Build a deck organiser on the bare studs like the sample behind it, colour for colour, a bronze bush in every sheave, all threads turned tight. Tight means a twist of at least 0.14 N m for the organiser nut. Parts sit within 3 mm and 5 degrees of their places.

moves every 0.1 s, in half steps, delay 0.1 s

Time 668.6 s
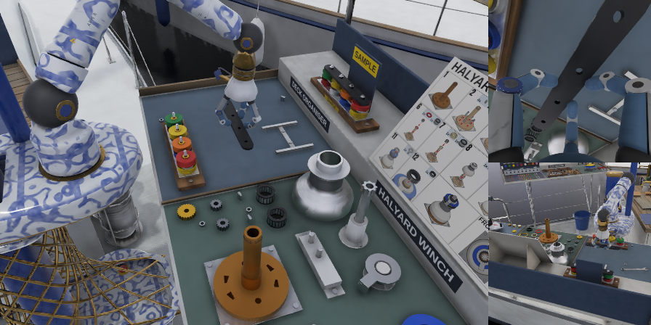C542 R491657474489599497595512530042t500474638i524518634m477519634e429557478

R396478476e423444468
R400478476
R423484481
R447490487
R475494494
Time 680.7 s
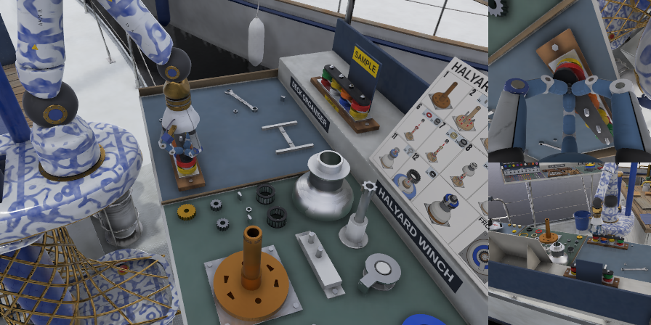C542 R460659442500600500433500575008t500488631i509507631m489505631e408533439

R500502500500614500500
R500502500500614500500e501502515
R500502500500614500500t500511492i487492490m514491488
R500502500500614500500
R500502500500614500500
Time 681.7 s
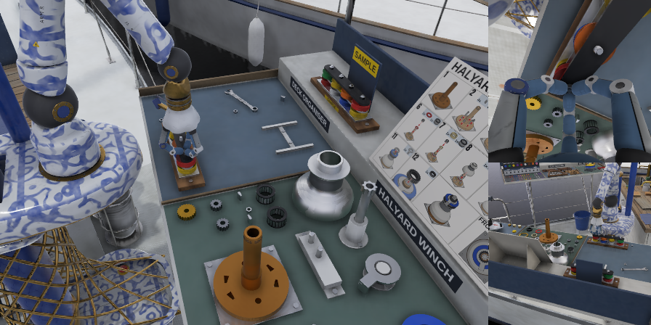C542 R460659442500600500599500512008t500488631i510506631m489505631e408534445

R500502500500614500500
R499502498500614500500
R500502500500612500500
R500502500500612500500e500508538
R500502500500614500500
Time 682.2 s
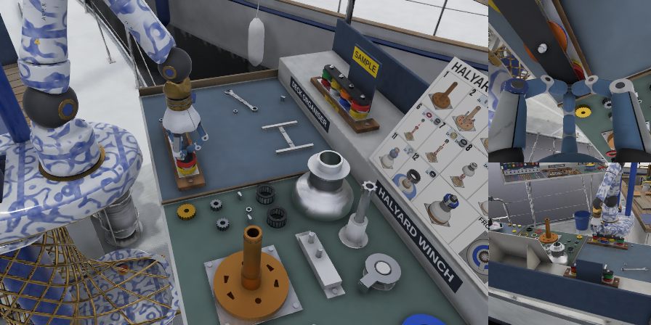C542 R460659442500600500569500428008t500488631i510506631m489505631e407535450

R500502500498614501500
R500502500500614500500
R500502500500614500500
R499502498500612500500
R500502500500612500500
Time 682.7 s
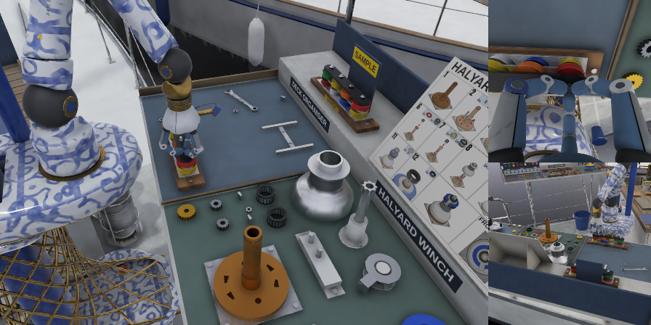C542 R460659442499600500463500407008t500488631i510506631m489505631e407539464

R500502500500614500500i489490490m514492487
R500502500500614500500
R500502500500588500500
R502502499500544500500e503522534
hold
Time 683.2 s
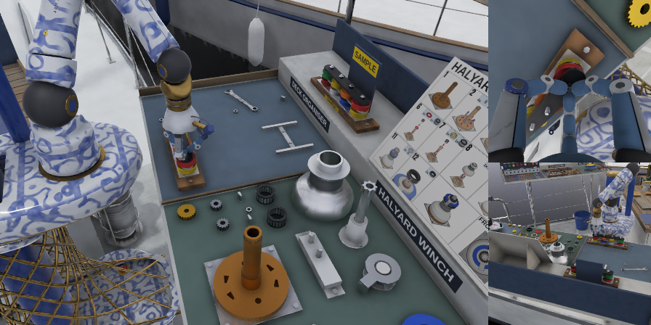C542 R460659442500600501408500462008t500488631i510506631m489505631e407545476

hold
R500502500500494500500t500508494i491492493m511494491
R500504500500488500500t500503498i497497498m504498497
R500504500500480500500t500499500i501500500m499500500
R500504500500468500500t500499500i501501500m499501500
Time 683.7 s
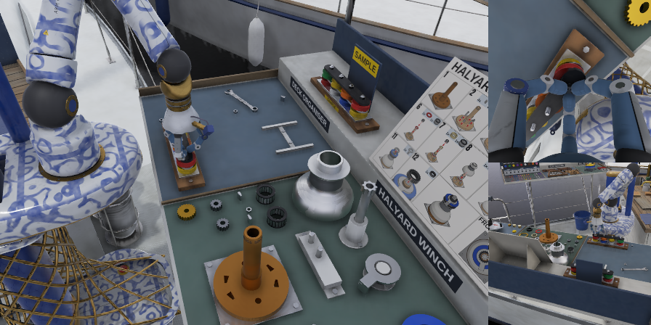C542 R460659442500600500410500456009t500487631i510506631m489505631e407546477

R500502500500436500500t500498500i502501500m498501500
R500502500500404500500t500497500i503501500m498502500
R500500500500386500500t500497500i503501500m498502500
R500500500500384500500t500497500m498502500
R500500500500384500500t500499500
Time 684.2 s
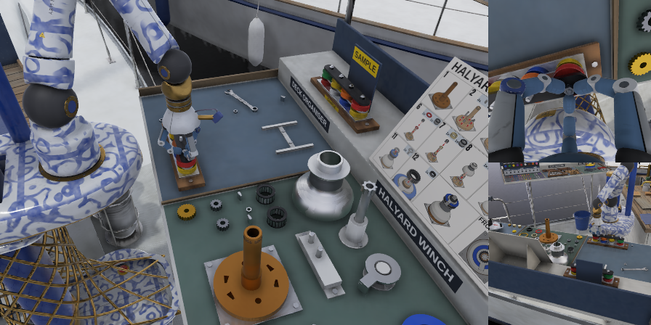C542 R460660442500600500463500407015t500484631i513508631m487507631e407540466

R502500499500384500500t500499501i501501501m499501501
R502498499500384500500i502501502
R500498500500386500500m499501501
R498500501500386500500
R500500500500384500500
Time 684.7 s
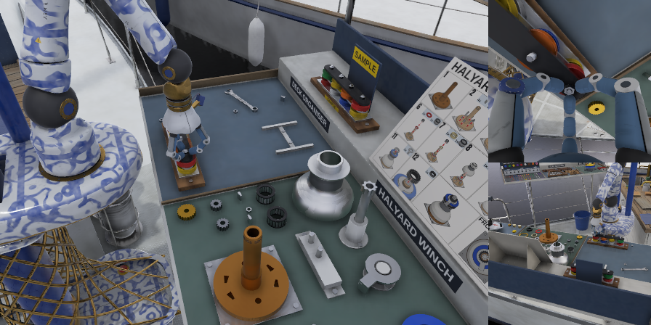C542 R460660442500600500564500423019t500482632i515509632m485509632e408535452

R500500500500384500500
R500500500500386500500
R500500500500386500500
R500500500500384500500
R499500498500384500500
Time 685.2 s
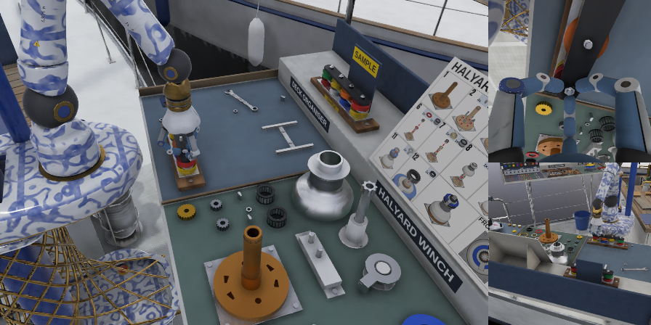C542 R460660442500600500598500520020t500482632i515509632m485509632e408534445

R499500498500384500500
R500500500498384501500
R500500500498384501500
R500498500500384500500
R500498500500386500500
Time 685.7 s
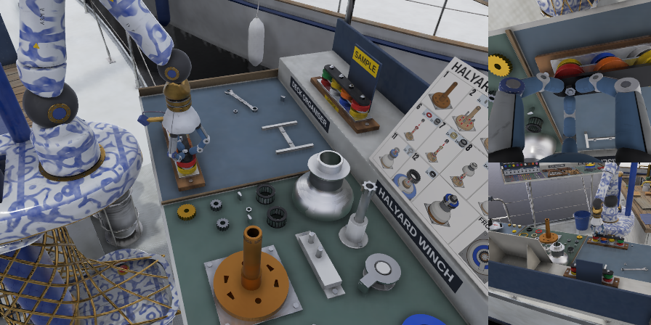C542 R460660442500600499529501596020t500482632i515509632m485509632e409534442

R500500500500384500500
R500500500500384500500
R500500500500384500500
R500500500500392500500
R500500500500432500500
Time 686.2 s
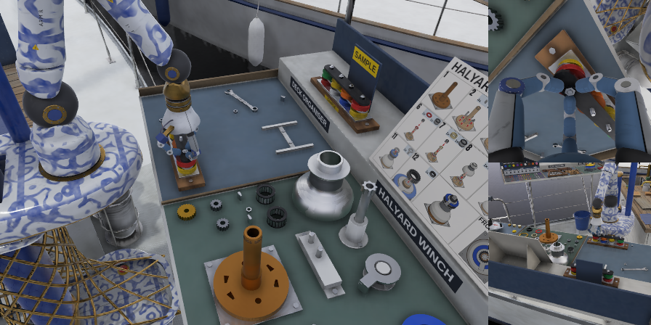C542 R460660442500600500430500571020t500482632i515509632m485509632e409534439

R500500500500476500500
R500500500500496500500
hold
hold
R498500501500508500500t500503500i498499500m502499500
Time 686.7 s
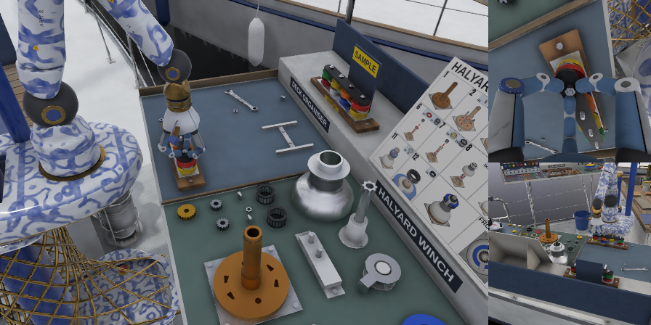C542 R460660442500600500417500555020t500482632i515509632m485509632e409534439

R498500501500514500500t500505500i496497500m504498500
R500500500500516500500e498500510
R502500499500524500500t500504500i496497500m504498500
R500500500500558500500t500504500i496498500m504497500
R500500500500596500500t500499500i499500500m500499500
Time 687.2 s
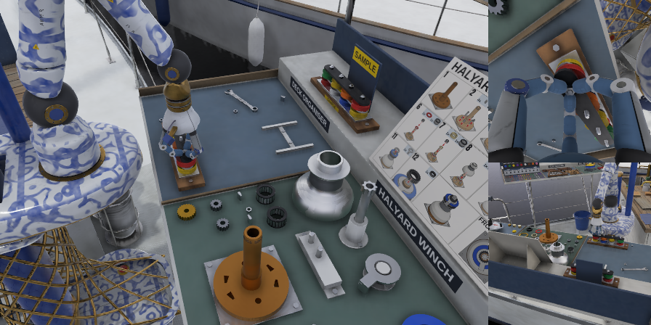C542 R460660442500600500428500570011t500487633i512506633m488507633e409534440

R500500500500614500500t500503498i494497496m505496496
R500500500500616500500t500507494i489494491m510494491
R500500500500616500500t500510493i485492488m514492489
R500500500500618500500i486493489m513492490
R500498500500618500500
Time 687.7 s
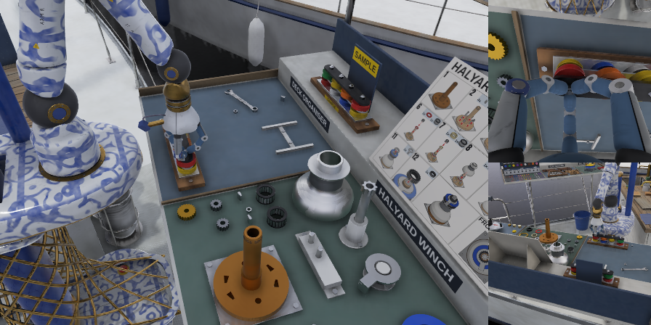C542 R460660442500600500524500597008t500488631i510505632m490506631e408534442

R500498500500616500500i487493490m512493491
R502498499500616500500
R502498499500618500500e498502519
R500498500502618499500
R500498500502616499500
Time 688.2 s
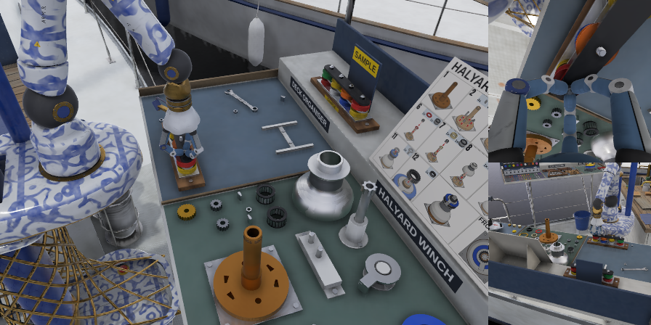C542 R460660442500600499597501524008t500488631i510505632m490506632e408534445

R501498497500616500500
R501498497500616500500e499504527
R499498498500616500500
R500498500500618500500
R500500500500618500500
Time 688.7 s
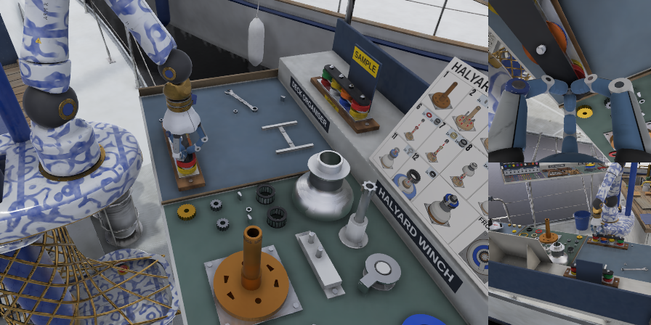C542 R460660442499600500567500426007t500488632i511505632m490506632e408535451

R499500498500616500500
R499498498500616500500e494516549
R499498498500616500500
R500500500500616500500
R500500500500616500500
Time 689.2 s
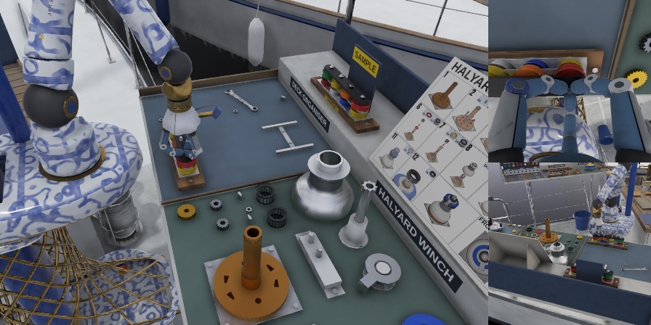C542 R460660442499600500465500406007t500488632i511505632m490506632e408539462

R500498500498616501500
R500498500498608501500i487494490m511492490
R500498500500568500500
R500498500500526500500
R499498498500504500500
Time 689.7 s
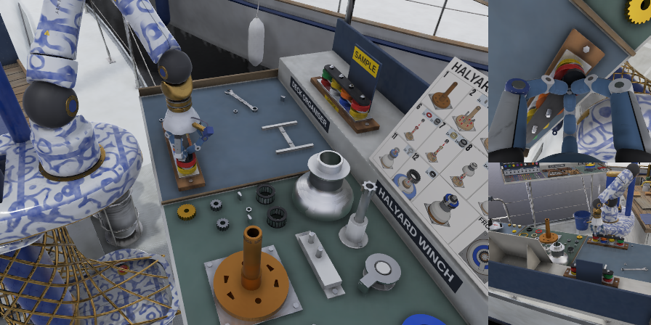C542 R460660442500600501407500464007t500488632i510505632m490506632e408546477

Rt500507495i489495492m510494492
Rt500506496i491496494m508495494
hold
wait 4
R499498498500494500500t500503498i495498497m504497497
R499498498500486500500t500501500i499500500m501500500
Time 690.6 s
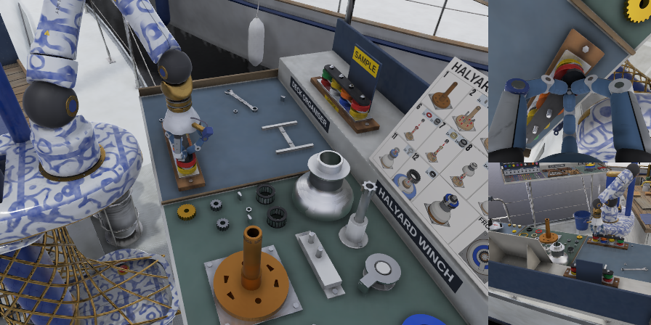C542 R460660442500600500407500464008t500488632i510505632m489506632e408547478

R500498500500480500500t500499500i501500500m500501500
R500498500500470500500t500499500i502501500m499501500
R500498500500436500500t500498499i502501499m499501499
R499500498500402500500t500497499i502501499m498502499
R499500498500388500500t500496499i503501499m497502499
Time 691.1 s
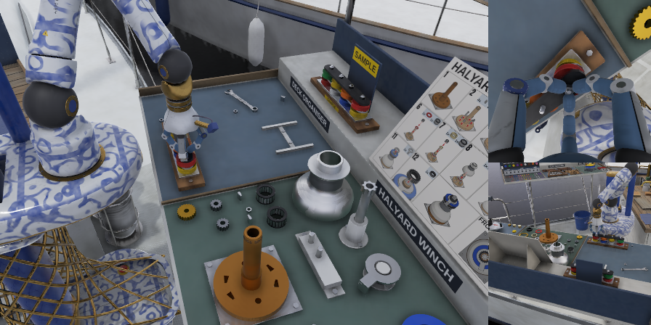C542 R460660442499600500422500438012t500486632i512507633m487507633e407544473

R500500500500386500500i502501500
R501498502500384500500m499501500
R500498500500384500500t500500501i501501501
R500500500500384500500m500500501
R500500500500384500500
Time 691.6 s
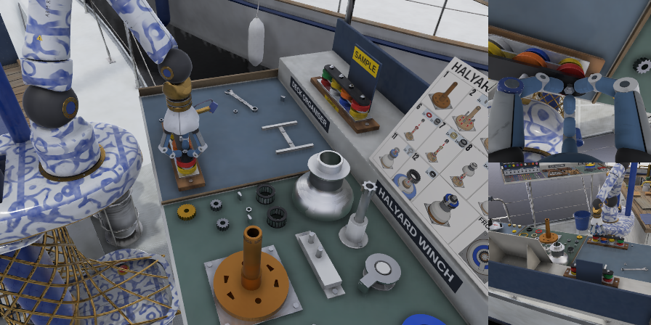C542 R460660442500600499527500404019t500482632i514508632m485509632e408536454

R500498500500386500500i501501500
R500498500500386500500
R500500500501386502500
R500500500501384502500
R500500500500384500500
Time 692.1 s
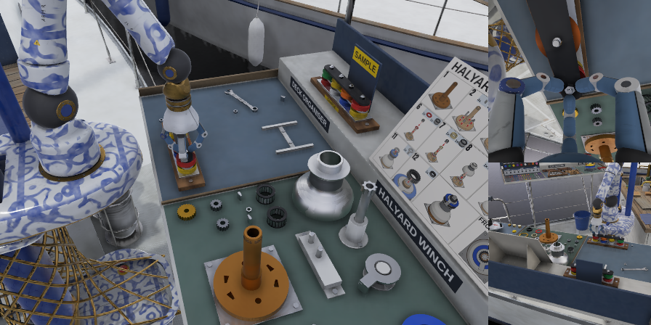C542 R460660442500600499594500467020t500482633i515509632m485509633e408535447

R500500500500384500500
R500500500500384500500
R500500500500386500500
R500500500500386500500
R500500500500384500500
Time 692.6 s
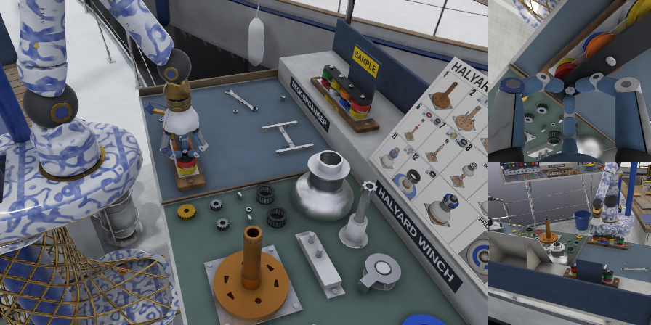C542 R460660442500600500574500567020t500482633i516509632m485509633e408534443

R500500500500384500500
R499500498500384500500
R499498498500384500500
R500498500500384500500
R501500502500384500500
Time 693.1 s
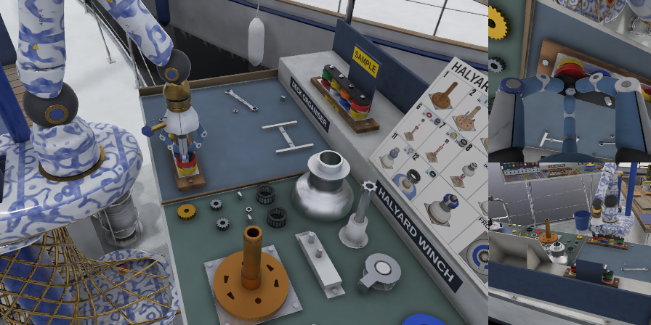C542 R460660442500600500476500597020t500482633i516509632m485509633e408534440

R500500500500392500500
R500500500500432500500
hold
R500500500499496498500
hold
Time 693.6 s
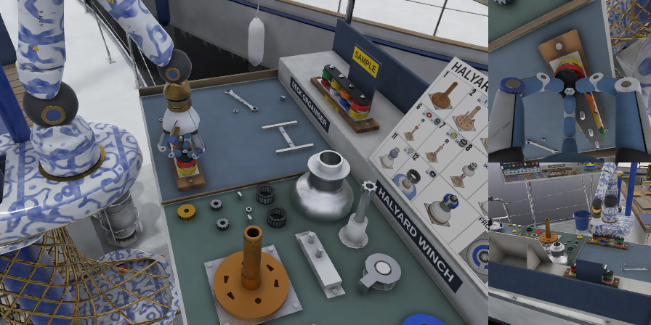C542 R460660442500600501417499556020t500482633i516509632m485509633e409534439

hold
R500500500500508500500t500503500i498499500m503499500
R500500500501514502500t500505500i496498500m504498500
R500500500501516502500t500505500m504498500e500500509
R500500500500524500500t500504500i496498500m504497500
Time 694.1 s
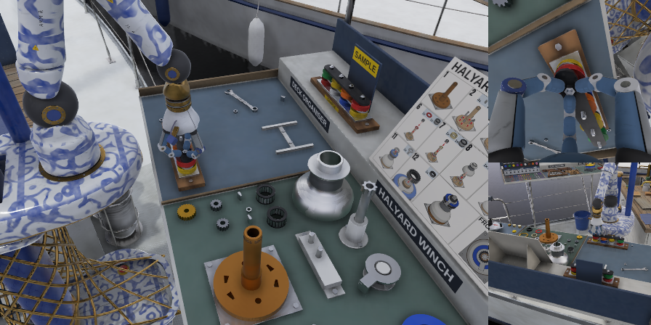C542 R460660442500600500420500560016t500485633i514508632m487508633e409534439

R500500500500558500500t500504500i496497500m500500499
R499500498500596500500t500499500i496497500m499500500
R500500500500614500500t500503498i496497497m506496496
R500500500500616500500t500507495i491495492m512492492
R502500499500616500500t500511492i487493488m516490488
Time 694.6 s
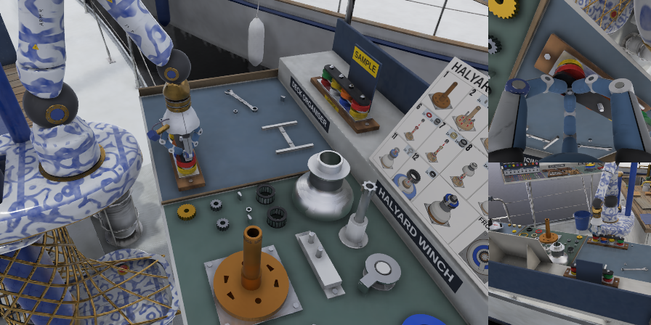C542 R460660442500600500471500596011t500487633i511506633m488508633e408534440

R501500497500616500500m514491489
R499500498500618500500i487493489
R500500500500618500500t500508494e500502518
R500498500501616502500i487492489
R502500499500616500500m513493490
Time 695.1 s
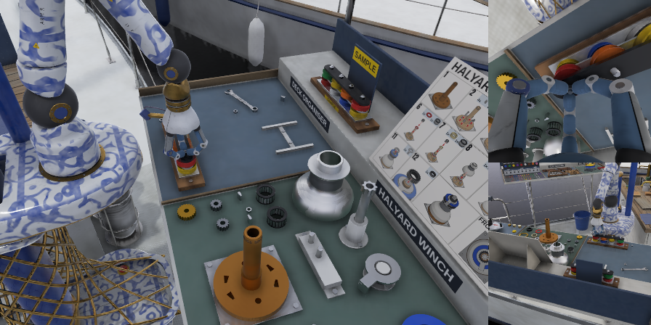C542 R460660442500600499571500570008t500489632i510507632m489506632e408534443

R501500497500618500500
R501500497500618500500
R501500497500616500500
R501500497500616500500e497504526
R501500497500616500500
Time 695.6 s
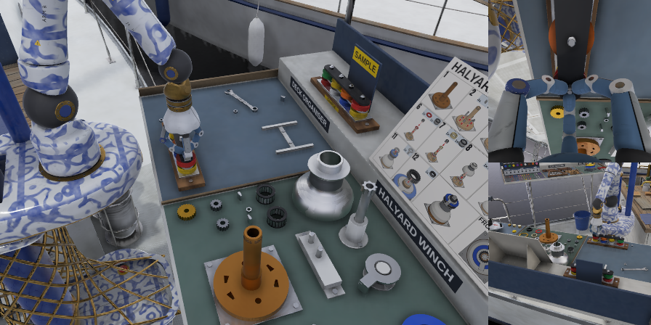C542 R460660442499600499595500470008t500488632i511506632m490505632e408535447

R501500497499616498500
R501500497499618498500
R499500498500618500500e498510543
R499500498500616500500
R501500497500616500500
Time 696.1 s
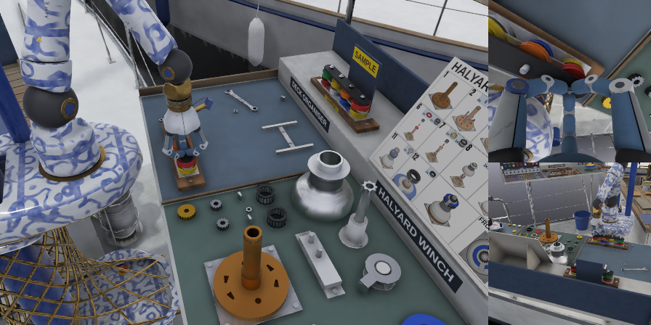C542 R460660442499600500518500402008t500488632i511506632m490505632e408537456

R501500497500616500500
R501500497499616498500
R499500498499616498500
R499500498500610500500
R502500499500570500500
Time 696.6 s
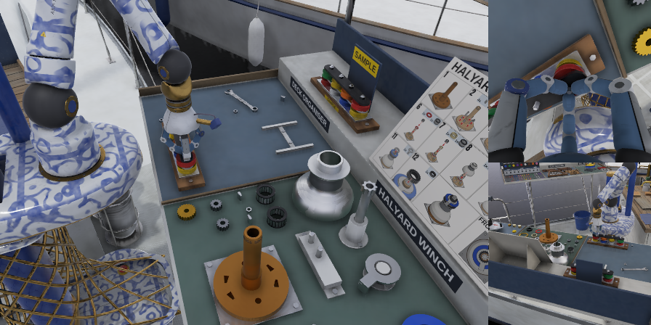C542 R460660442500600500422500437008t500488632i510506632m489505632e407543471

hold
hold
hold
R499500498500494500500t500505497i493496495m507497496
R499500498500486500500t500499500i499500500m501500500
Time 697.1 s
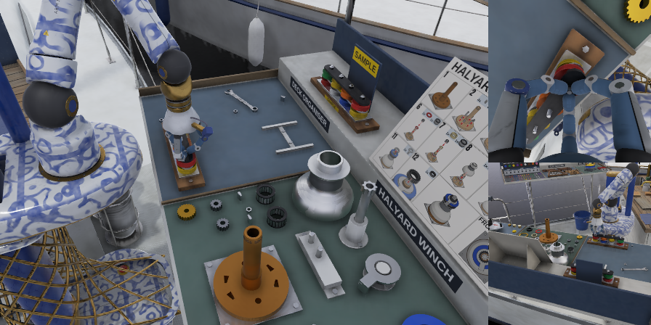C542 R460660442500600500407500464008t500488632i510506632m489505632e408546476

R499500498500478500500i501500500m499500500
R500500500498468501500t500498500i502501500m499501500
R500500500498436501500t500498500i502501500m499501500
R500500500501404502500t500497500i503501500m498502500
R499500498501388502500t500496500i504502500m497502500
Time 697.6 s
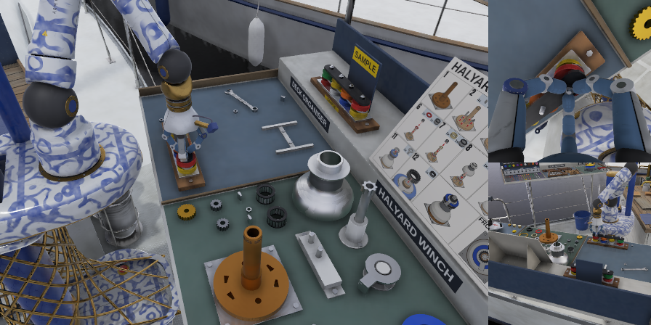C542 R460660442500600500421500438012t500486632i512507632m487506633e407543472

R502500499500384500500m498502499
R500498500500384500500t500499500i502501500
R500498500500384500500e502484453
R500500500502384499500m500501500
R500500500500384500500
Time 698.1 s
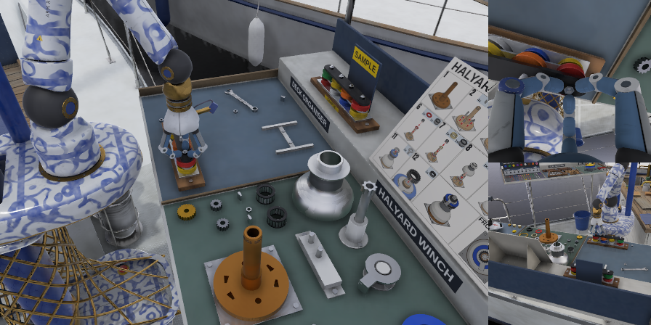C542 R460660442499600499516499401019t500482632i515509632m485508632e408537457

R500498500500386500500
R500498500500386500500
R500500500500384500500
R500500500500384500500
R500500500501384502500
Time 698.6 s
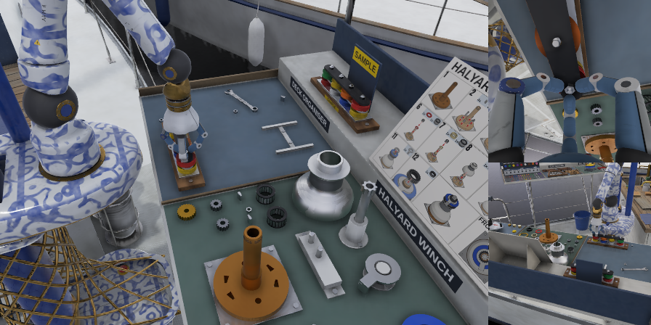C542 R460660442500600499594500467019t500482632i515509632m485509632e408534447

R500500500501384502500
R500500500500386500500
R500500500500386500500
R499500498500384500500
R500500500500384500500
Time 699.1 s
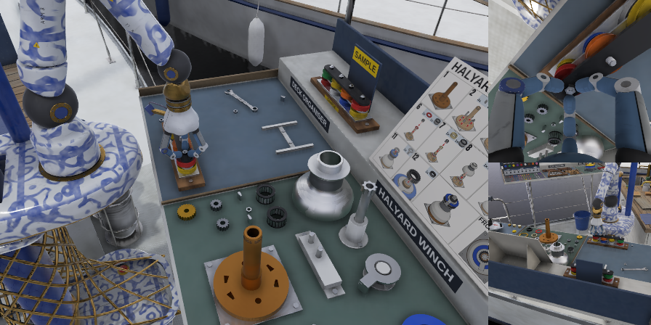C542 R460660442500600500574500567019t500482632i515509632m485509632e409534443

R500500500500384500500
R500500500500384500500
R500498500500384500500
R500498500500384500500
R500500500500384500500
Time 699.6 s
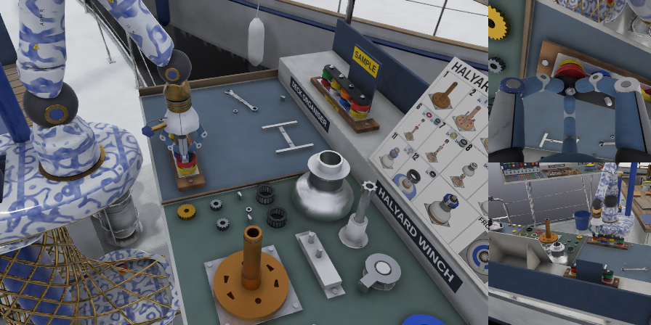C542 R460660442500600500466500594019t500482632i515509632m485509632e409534439

R500500500500392500500
R500500500500432500500
hold
hold
hold
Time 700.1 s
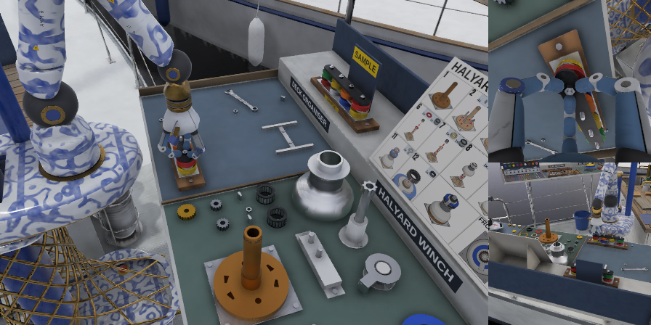C542 R460660442500600500417500556019t500482632i515509632m485509632e409534439

R500500500500500500500
Rt500503500i498499500m502499500
R500500500500506500500t500505500i496498500m504498500e497500508
R500500500500514500500
R500500500500516500500t500504500i496498500m504498500
R499500498500524500500t500502500i496498500m504498500
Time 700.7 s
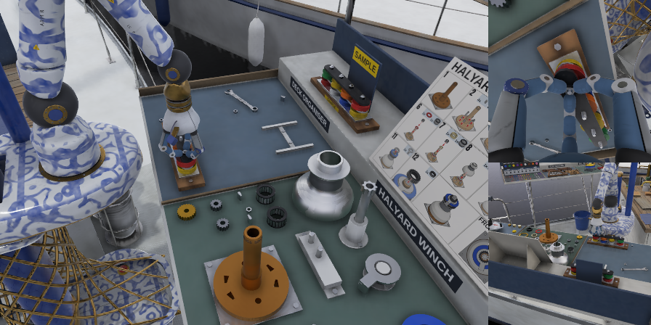C542 R460660442500600500421500561012t500487632i512507632m488507632e409534440

R500500500500560500500t500499500i500499500m500499500
R500500500500596500500t500503498i495497496m505496496
R500500500500612500500t500507495i490495492m510493492
R499500498500616500500t500511493i486493489m513491489
R499500498500618500500t500509494
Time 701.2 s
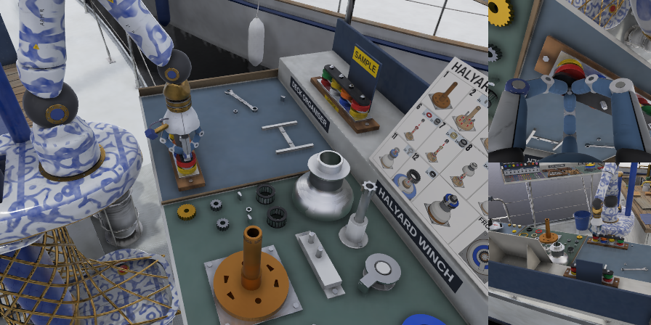C542 R460660442500600500481500598008t500488632i511506632m489506632e409534440

R502500499500618500500
R502500499500616500500
R502500499500616500500
R501500497500616500500e498502519
R501500497500616500500
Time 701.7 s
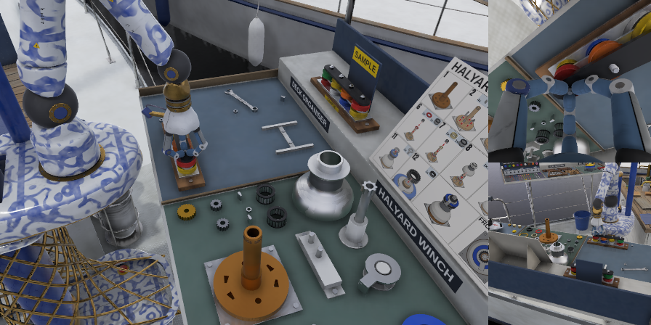C542 R460660442500600499578500563008t500489632i510506632m489506632e409534443

R501500497500618500500
R501500497500618500500
R501500497500616500500
R501500497500616500500
R501500497500618500500e498504529
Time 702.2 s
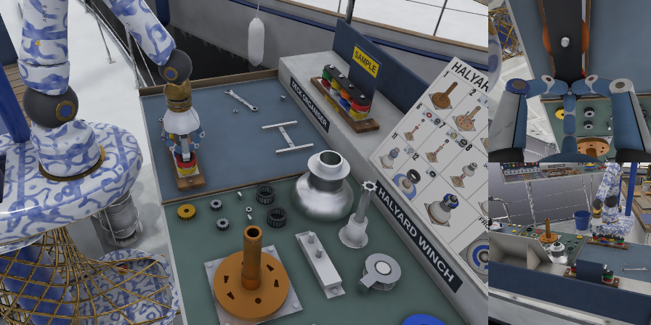C542 R460660442499600499592500460008t500488632i510506632m489506632e408535447

R501500497500618500500
R501500497499616498500
R499500498499616498500
R499500498500616500500m513494490e497514550
R499500498500616500500
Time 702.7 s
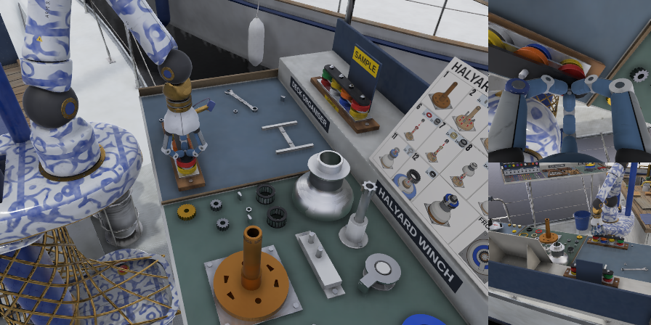C542 R460660442500600500508500400008t500488632i510506632m489505632e408537456

R499500498500618500500
R499500498500618500500
R499500498500616500500
R499500498500608500500
R499500498500568500500
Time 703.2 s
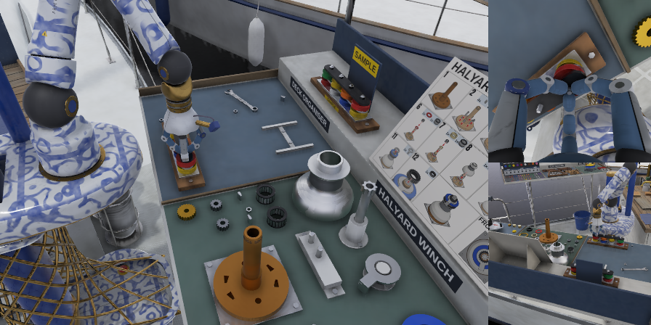C542 R460660442500600501416500446008t500488632i510506632m489505632e408543471

R499500498498526501500
hold
hold
R499498498500492500500t500507495i491495493m510495493
R499498498500484500500t500502499i497498498m504498498
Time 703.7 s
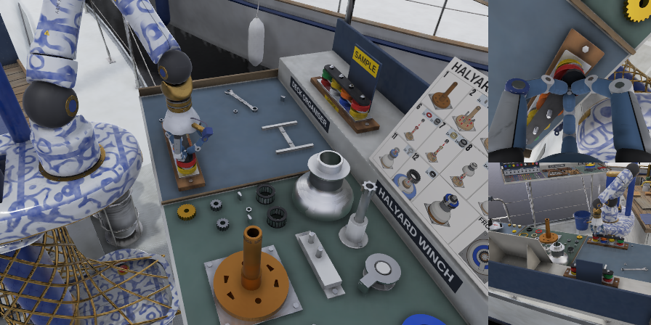C542 R460660442500600500407500464008t500488632i510506632m489505632e408546477

R499498498500478500500t500499500i501500500m499500500
R500498500500468500500t500499500i501501500m499501500
R500500500500436500500t500498500i502501500m498501500
R499500498500402500500t500498500i503501500m498502500
R499500498500388500500t500496500i504502500m497502500
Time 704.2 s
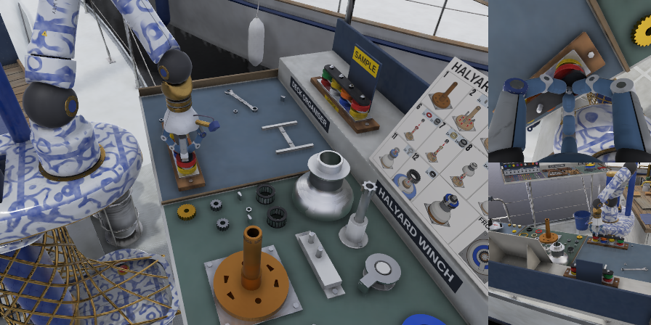C542 R460660442500600500428500431012t500486632i511507632m487506632e408543472

R500500500500386500500t500497499
R502498499500384500500
R502498499500384500500
R500500500500384500500t500500501m500501500
R500500500500384500500t500500501m500501500
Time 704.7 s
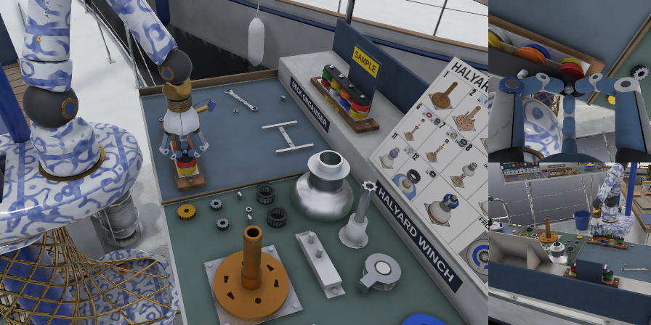C542 R460660442500600499527500404019t500482632i515508632m485508632e408537456

R500498500500386500500
R500498500501386502500
R500500500501384502500i500500501
R500500500500384500500
R500500500500386500500
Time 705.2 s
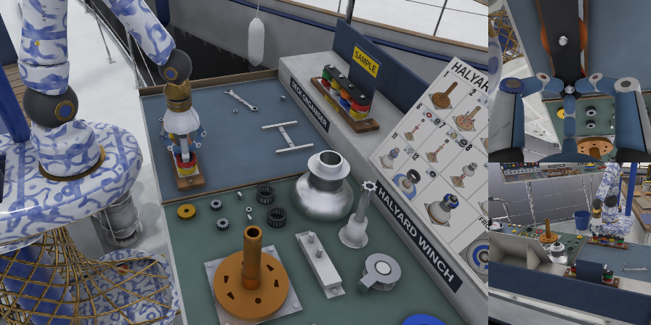C542 R460660442500600499597500478019t500482633i515509632m485509632e408535447

R500500500500386500500
R500500500500384500500
R500500500500384500500
R500500500500384500500
R500500500500384500500
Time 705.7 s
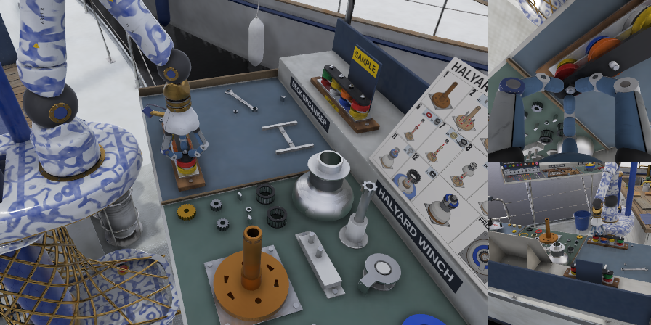C542 R460660442500600500566500575019t500482633i515509633m485509632e409534442

R500500500500384500500
R500500500500384500500
R500500500498384501500
R500498500498384501500
R500498500500386500500e500500500
